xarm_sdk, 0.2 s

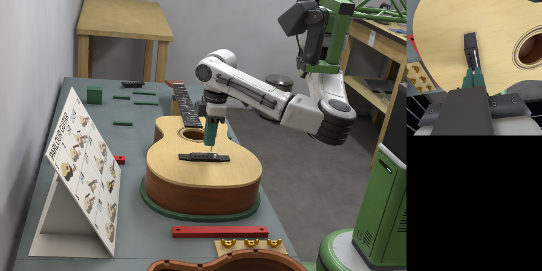R 670 144 1032, 0 0 -100, 0 -100 0, 7. Base. Camera 969 1391 1624, -20 -89 -41, -98 16 12
arm.set_servo_cartesian([670.0, 143.8, 1032.3, 179.7, -0.1, 0.0])
arm.set_gripper_position(60)
base.move(0.0, 0.0, 0.0)

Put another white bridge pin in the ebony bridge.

arm.set_servo_cartesian([670.1, 148.7, 1030.3, 179.9, -0.1, 0.0])
arm.set_gripper_position(0)
